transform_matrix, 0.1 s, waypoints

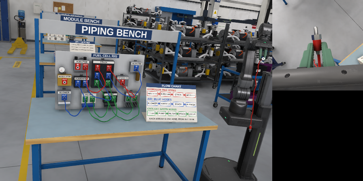R 181 430 580, 14 54 -83, 97 -24 0, 15. Base. Camera 1003 2020 753, -1 -96 -30, -99 -3 11
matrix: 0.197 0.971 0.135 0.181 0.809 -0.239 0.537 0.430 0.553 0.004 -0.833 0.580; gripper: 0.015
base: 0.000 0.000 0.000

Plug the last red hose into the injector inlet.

matrix: 0.197 0.971 0.135 0.181 0.810 -0.239 0.536 0.429 0.553 0.004 -0.833 0.580; gripper: 0.000
base: -0.034 0.091 -0.089
